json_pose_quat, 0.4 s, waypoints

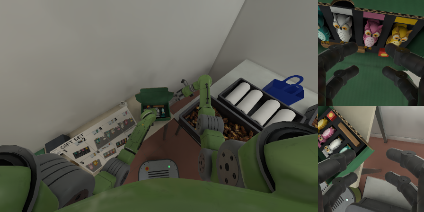R 614 -202 964, 24 53 -82, 72 -66 -21, 40, tips 18 -28 146, 18 28 147, -18 28 146, -18 -28 147. L 538 18 883, 61 -6 -79, -3 99 -10, 34, tips 18 25 147, 18 -25 147, -18 -25 147, -18 25 147. Base. Head -5 58. Camera 102 -7 1656, 53 -5 -85, -9 -100 0
{"right": {"position": [0.614, -0.202, 0.964], "rotation": [0.210, -0.883, -0.358, -0.219], "gripper": 0.040, "thumb": [0.018, -0.028, 0.146], "index": [0.018, 0.028, 0.147], "middle": [-0.018, 0.028, 0.146], "ring": [-0.018, -0.028, 0.147]}, "left": {"position": [0.538, 0.018, 0.883], "rotation": [0.324, -0.033, 0.945, -0.043], "gripper": 0.034, "thumb": [0.018, 0.025, 0.147], "index": [0.018, -0.025, 0.147], "middle": [-0.018, -0.025, 0.147], "ring": [-0.018, 0.025, 0.147]}, "base": [0.000, 0.000, 0.000], "head": [-0.087, 1.013]}

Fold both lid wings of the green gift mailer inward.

{"right": {"position": [0.614, -0.201, 0.965], "ring": [-0.018, -0.028, 0.146]}, "left": {"position": [0.548, 0.040, 0.903], "rotation": [0.264, -0.266, 0.924, -0.068], "gripper": 0.040, "thumb": [0.018, 0.028, 0.147], "index": [0.018, -0.028, 0.147], "middle": [-0.018, -0.028, 0.147], "ring": [-0.018, 0.028, 0.147]}}
